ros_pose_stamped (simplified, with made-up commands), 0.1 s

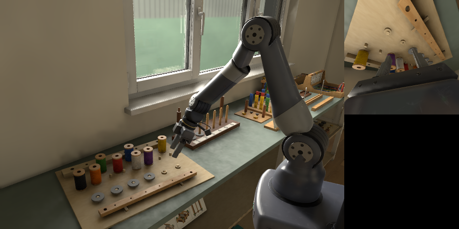R 517 -46 112, 38 22 -90, -51 86 0, 59. Base. Camera 160 793 649, 37 -85 -38, -91 -40 1
pose: {position: {x: 0.5166, y: -0.0464, z: 0.1121}, orientation: {x: -0.257, y: 0.940, z: 0.057, w: 0.216}}
gripper: {position: 0.0586}
base: {forward: 0.0000, left: 0.0000, turn_left: 0.000}

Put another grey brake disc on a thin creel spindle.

pose: {position: {x: 0.5469, y: -0.0023, z: 0.0997}, orientation: {x: -0.317, y: 0.922, z: 0.072, w: 0.213}}
